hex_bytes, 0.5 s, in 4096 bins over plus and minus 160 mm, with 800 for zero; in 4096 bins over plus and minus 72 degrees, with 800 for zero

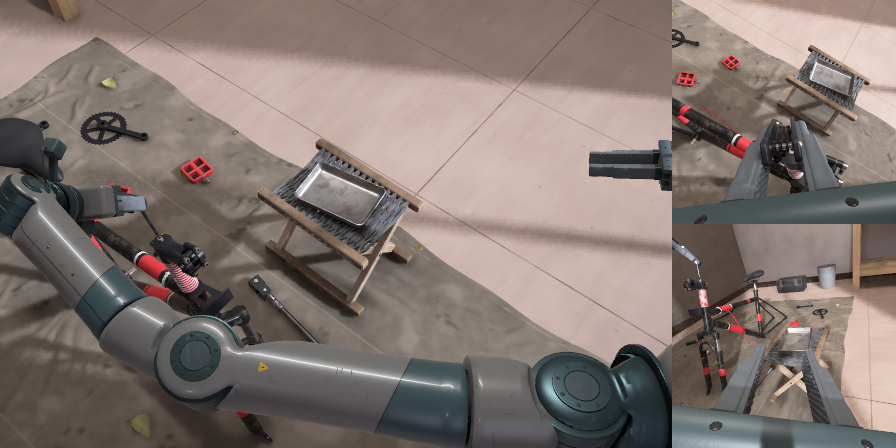R 534 1010 877, -94 26 23, 31 33 89, 45. L -350 903 685, 26 76 59, 96 -28 -5, 28. Camera 1596, 1 81 58, 100 -1 0

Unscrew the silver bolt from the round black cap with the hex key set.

800800800800800800A667B57DD84C7C180383AFFF
